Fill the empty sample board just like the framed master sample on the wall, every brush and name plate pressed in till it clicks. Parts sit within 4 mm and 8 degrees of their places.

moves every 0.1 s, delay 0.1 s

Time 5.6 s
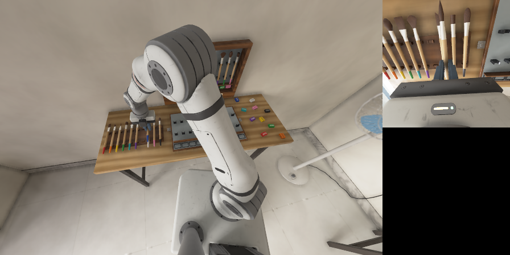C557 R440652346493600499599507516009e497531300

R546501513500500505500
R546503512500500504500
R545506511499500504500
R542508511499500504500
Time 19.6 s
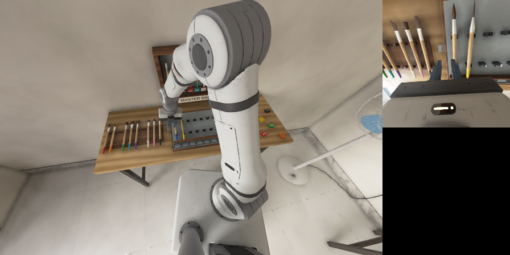C557 R459654349494600499599506516022e506527300

R462511490501500494500
R473511493501500496500
R486509496
R495506498
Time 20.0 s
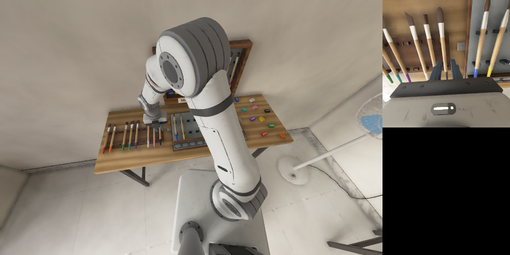C557 R449658346500600501599500516022e496532301

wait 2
R500500500
hold
R500501500
R501505501
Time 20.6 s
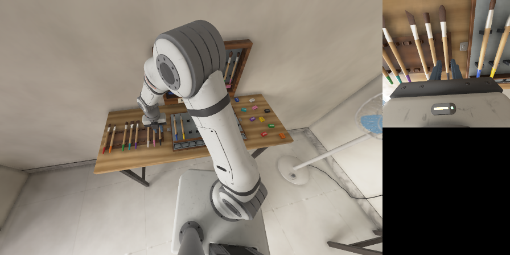C557 R449659346499600500599500516022e496532301

R501509501
R500513501499501499500
R500515501
R500513501500500500500
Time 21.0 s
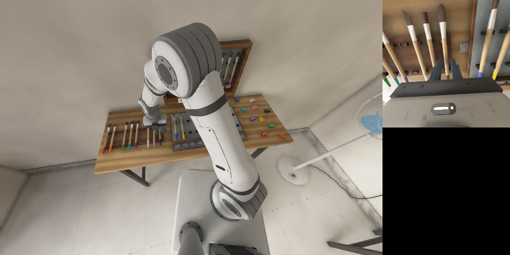C557 R449663347500600500599500515022e493535304

R500509500
R500504500
hold
hold
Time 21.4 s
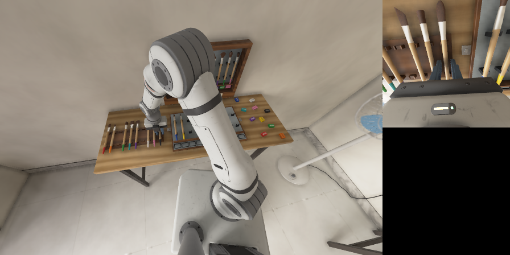C557 R449666347500600500599500516022e492536305

R500500500500500500478
hold
hold
hold
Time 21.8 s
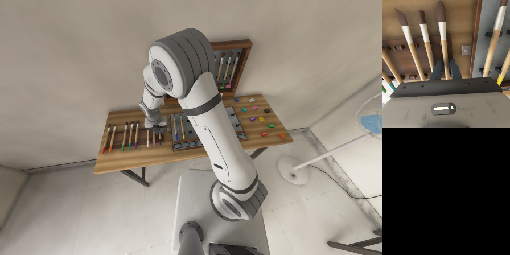C557 R449666347500600500599500516012e492536305

hold
hold
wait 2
R500495500
R501490500
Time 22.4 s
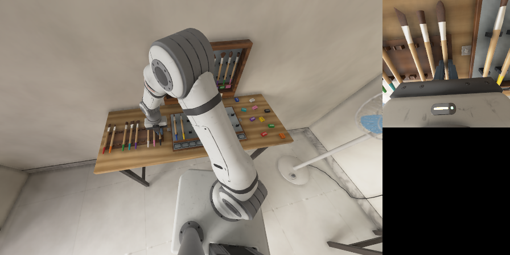C557 R449665347500600500599500516009e493536305

R502483500
R504479501
R514477503500500502500
R525477506499500504500
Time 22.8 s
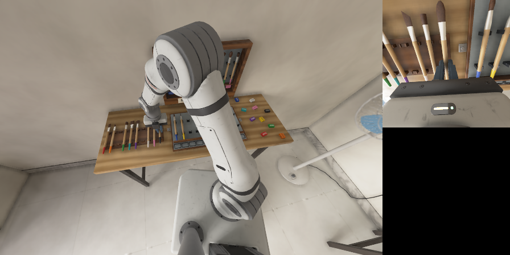C557 R454657348498600500599502516009e498532302

R538481509499500505500
R546487512499500505500
R550495513499500506500
R551501513499500506500
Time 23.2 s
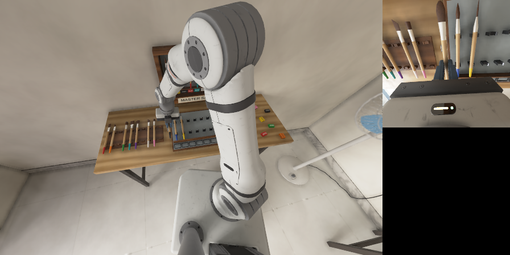C557 R470652352491600498598510516009e511526300

R550506513499500506500
R547508513500500505500
R537509510500500504500
R526509506500500503500
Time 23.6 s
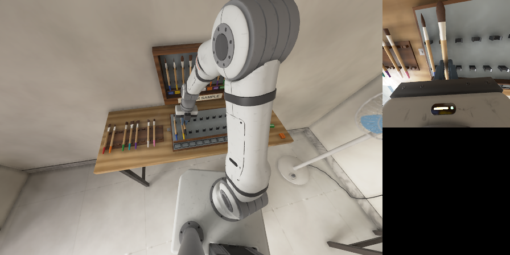C557 R490656357482598497597518515009e520525304

R514507503
R506505501
hold
hold
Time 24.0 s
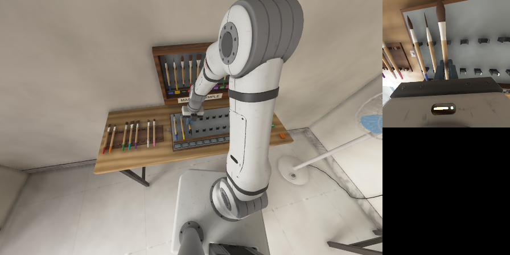C557 R493658358481598497597519515009e522526306

hold
R500505499
R500510497
R500512497
R501511498
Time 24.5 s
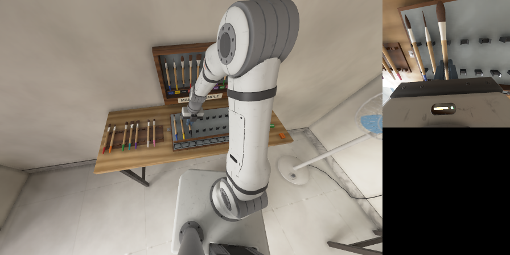C557 R493661357481598497597519515009e521527308

R501510499
R500509499
R500507499
R500506500
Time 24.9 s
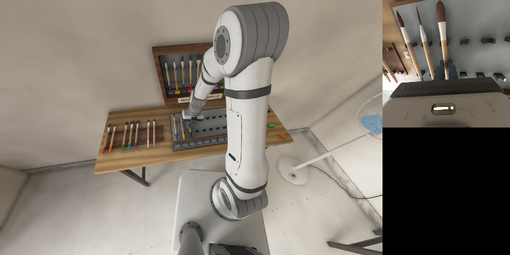C557 R493664357481598497597519515009e520529310

R500507500
hold
hold
R500502500
R500498500
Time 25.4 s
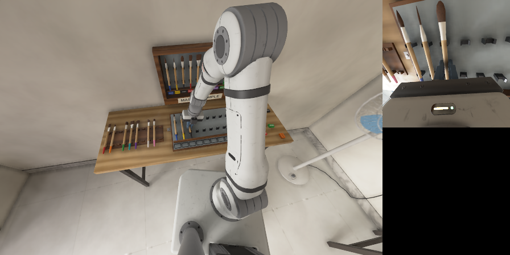C557 R493664357481598497597519515009e520529310

R500497500
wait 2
R500499500
R500500500500500500513
hold
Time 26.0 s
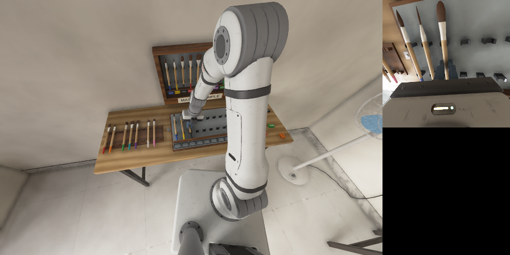C557 R493664357481598497597519515013e520529310

hold
hold
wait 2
R500496500
R500492500
